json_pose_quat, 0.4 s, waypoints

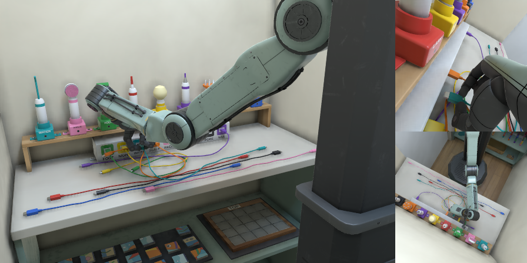R 680 199 40, 15 -5 -99, -6 -100 5, 4, tips 20 38 129, 25 68 133, 8 54 75, -14 52 67. Base. Camera -456 454 533, 87 -36 -35, -38 -92 -2
{"arm": {"position": [0.680, 0.199, 0.040], "rotation": [0.025, 0.997, -0.026, 0.075], "gripper": 0.004, "thumb": [0.020, 0.038, 0.129], "index": [0.025, 0.068, 0.133], "middle": [0.008, 0.054, 0.075], "ring": [-0.014, 0.052, 0.067]}, "base": [0.000, 0.000, 0.000]}

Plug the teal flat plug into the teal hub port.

{"arm": {"position": [0.689, 0.199, 0.039], "rotation": [0.022, 0.995, -0.026, 0.088], "gripper": 0.000, "thumb": [0.023, 0.053, 0.123], "index": [0.028, 0.053, 0.124], "middle": [0.008, 0.055, 0.074]}}
